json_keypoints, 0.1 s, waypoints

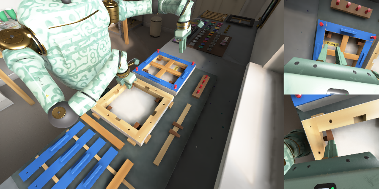R 379 23 48, 1 24 -97, 100 -2 1, 0. L 523 365 164, 22 0 -98, -1 -100 0, 26. Base. Camera 720 -349 562, -37 54 -76, 82 57 1
{"right": {"points": [377.8, -5.4, 164.9, 369.0, 23.1, 48.2, 389.0, 22.8, 48.3]}, "left": {"points": [497.0, 364.4, 281.6, 522.9, 341.8, 164.3, 523.2, 387.8, 164.6]}, "base": [0.0, 0.0, 0.000]}

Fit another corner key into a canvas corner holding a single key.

{"right": {"points": [378.5, -8.5, 164.0, 369.0, 23.2, 48.2, 389.0, 23.1, 48.3]}, "left": {"points": [497.1, 367.9, 280.7, 522.8, 344.4, 163.6, 523.7, 390.4, 163.6]}, "base": [0.0, 0.5, 0.002]}
